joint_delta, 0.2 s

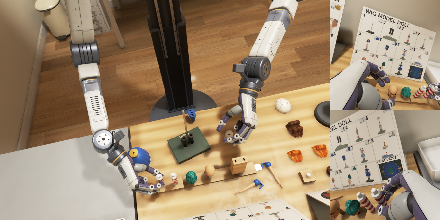R joints 10 16 -13 63 92 -31 -17, 576 -152 69, 15 83 -54, 98 -18 0, 12, tips 15 32 124, 24 60 125, 7 59 125, -10 40 62, -21 40 56. L joints 6 36 -43 99 7 -19 94, 505 82 154, 22 -79 -57, -97 -26 -1, 32, tips 15 -24 125, 24 -70 125, 7 -70 125, -10 -41 66, -22 -39 59. Torso joints 866. Base. Camera 855 -56 861, -57 -3 -82, 16 97 -15

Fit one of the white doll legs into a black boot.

R492520485546467508566488t501510497i499494498m500493497r500500497l501500499 L500500500500500500500501t500500500i500499500m500500500r500500500l500500500
